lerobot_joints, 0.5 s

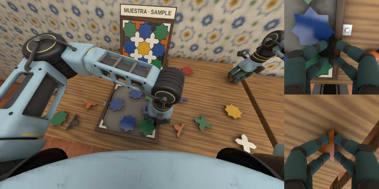R joints 99 67 -104 61 -84 87 -110, 502 -542 19, 0 0 -100, 23 -97 0, 6, tips 19 -11 131, 19 11 131, -19 12 131, -19 -11 131. L joints 98 5 -91 117 -83 87 12, 259 -63 41, 0 0 -100, -17 -99 0, 15, tips 19 16 131, 19 -15 131, -19 -16 131, -19 16 131. Torso joints 573. Base. Head 0 57. Camera 123 -2 440, 54 0 -84, 0 -100 0
{"right_j1.pos": 99.4, "right_j2.pos": 67.3, "right_j3.pos": -104.3, "right_j4.pos": 61.5, "right_j5.pos": -84.2, "right_j6.pos": 86.6, "right_j7.pos": -109.9, "right_grip.pos": 6, "right_thumb_x.pos": 18.6, "right_thumb_y.pos": -11.4, "right_thumb_z.pos": 130.6, "right_index_x.pos": 18.6, "right_index_y.pos": 11.1, "right_index_z.pos": 131.0, "right_middle_x.pos": -18.6, "right_middle_y.pos": 12.0, "right_middle_z.pos": 130.7, "right_ring_x.pos": -18.6, "right_ring_y.pos": -10.8, "right_ring_z.pos": 130.8, "left_j1.pos": 97.5, "left_j2.pos": 4.8, "left_j3.pos": -90.7, "left_j4.pos": 116.8, "left_j5.pos": -83.3, "left_j6.pos": 86.7, "left_j7.pos": 12.3, "left_grip.pos": 13, "left_thumb_x.pos": 18.6, "left_thumb_y.pos": 15.5, "left_thumb_z.pos": 131.0, "left_index_x.pos": 18.6, "left_index_y.pos": -15.3, "left_index_z.pos": 131.0, "left_middle_x.pos": -18.6, "left_middle_y.pos": -15.6, "left_middle_z.pos": 131.2, "left_ring_x.pos": -18.6, "left_ring_y.pos": 15.7, "left_ring_z.pos": 131.1, "t1.pos": 573.4, "forward.pos": 0.0, "left.pos": 0.0, "turn_left.pos": 0.0, "pan.pos": -0.1, "tilt.pos": 57.3}

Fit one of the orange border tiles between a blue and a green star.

{"right_j1.pos": 102.0, "right_j2.pos": 68.0, "right_j3.pos": -103.5, "right_j4.pos": 63.3, "right_j5.pos": -85.1, "right_j6.pos": 89.7, "right_j7.pos": -108.7, "right_grip.pos": 0, "right_thumb_x.pos": 18.6, "right_thumb_y.pos": -3.0, "right_thumb_z.pos": 127.2, "right_index_x.pos": 18.6, "right_index_y.pos": -2.6, "right_index_z.pos": 125.2, "right_middle_x.pos": -18.6, "right_middle_y.pos": -0.5, "right_middle_z.pos": 125.3, "right_ring_x.pos": -18.6, "right_ring_y.pos": 0.6, "right_ring_z.pos": 125.3, "left_j1.pos": 98.8, "left_j2.pos": 7.3, "left_j3.pos": -88.3, "left_j4.pos": 118.3, "left_j5.pos": -81.1, "left_j6.pos": 88.3, "left_j7.pos": 11.9, "left_grip.pos": 30, "left_thumb_x.pos": 18.6, "left_thumb_y.pos": 28.2, "left_thumb_z.pos": 131.0, "left_index_x.pos": 18.6, "left_index_y.pos": -28.1, "left_index_z.pos": 131.1, "left_middle_x.pos": -18.6, "left_middle_y.pos": -28.2, "left_middle_z.pos": 131.2, "left_ring_x.pos": -18.6, "left_ring_y.pos": 28.1, "left_ring_z.pos": 131.2, "t1.pos": 573.5, "forward.pos": 0.0, "left.pos": 0.0, "turn_left.pos": 0.0, "pan.pos": -0.2, "tilt.pos": 57.3}
